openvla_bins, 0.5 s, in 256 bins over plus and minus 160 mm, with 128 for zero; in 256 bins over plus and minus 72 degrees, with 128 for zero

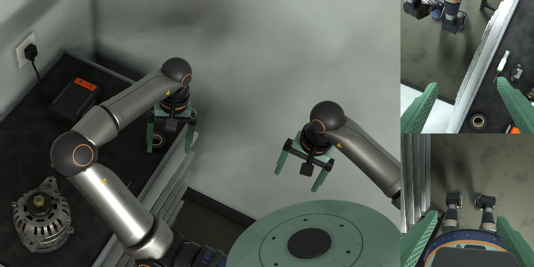R 222 102 1296, -12 58 80, 89 42 -17, 80. L -76 33 1366, -11 71 69, -99 -4 -12, 80. Camera 1418, 12 -58 -80

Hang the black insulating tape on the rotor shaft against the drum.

128 128 128 128 128 128 255 109 98 208 119 102 83 255
